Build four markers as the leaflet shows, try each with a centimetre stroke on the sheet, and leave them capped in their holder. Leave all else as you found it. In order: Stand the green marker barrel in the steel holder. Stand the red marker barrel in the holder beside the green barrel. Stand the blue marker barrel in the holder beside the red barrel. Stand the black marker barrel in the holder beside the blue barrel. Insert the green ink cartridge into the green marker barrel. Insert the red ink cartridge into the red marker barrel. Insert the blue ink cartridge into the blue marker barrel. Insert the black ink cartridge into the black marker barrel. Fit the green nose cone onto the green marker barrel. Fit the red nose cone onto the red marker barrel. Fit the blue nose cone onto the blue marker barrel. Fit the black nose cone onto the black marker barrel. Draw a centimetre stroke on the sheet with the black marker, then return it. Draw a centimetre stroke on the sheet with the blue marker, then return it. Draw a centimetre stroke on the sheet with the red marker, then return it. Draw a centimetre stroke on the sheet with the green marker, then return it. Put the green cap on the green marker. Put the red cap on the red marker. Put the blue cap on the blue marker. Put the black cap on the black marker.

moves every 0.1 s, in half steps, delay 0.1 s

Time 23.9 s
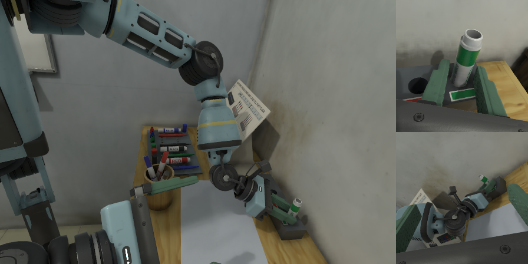C530 R510564299586510551533565432110e387550261 L577612342591535476475501403031e507530395

L497496501
L481482505
L461468514499502502500
L440470528502508512500
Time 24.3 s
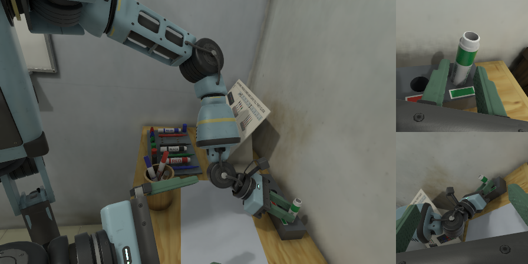C530 R511564299586510551533565432110e387550261 L574609343591535476474501403031e507528396

L424482545505516524500
L409496563508524536500
L400504574511528546500
L394506583510520552500
